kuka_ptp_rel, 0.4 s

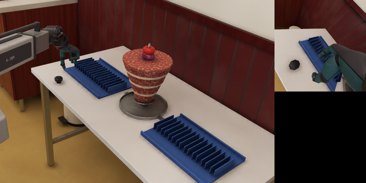R joints -13 83 94 -10 -48 16, 715 144 125, 0 -1 -100, 100 2 0, 58, tips 15 11 122, 24 84 123, 6 84 123, -9 31 79, -19 33 70. Torso joints 632. Base. Camera -418 -869 886, 76 40 -52, 51 -86 7

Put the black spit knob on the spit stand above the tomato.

PTP_REL {A1 -5.37, A2 -3.03, A3 10.8, A4 -6.14, A5 1.69, A6 10.59}
GRIP(58.0)
